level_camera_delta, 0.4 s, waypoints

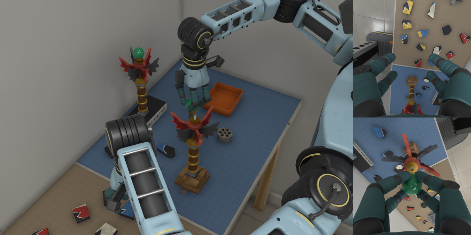R 45 751 861, 0 100 0, 49 0 -87, 7, tips 20 -10 128, 19 13 129, -19 15 130, -19 -16 130. L -87 737 504, 0 100 0, -93 0 36, 56, tips 18 36 131, 19 -36 131, -19 -36 131, -19 36 131. Base. Camera 1107, 0 68 73, 100 0 0

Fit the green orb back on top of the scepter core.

R510526506500500500493t499514493i500473485m500471483r500530483 L500500501500500500501t500501500i500499500m500501500r500499500 B500500500
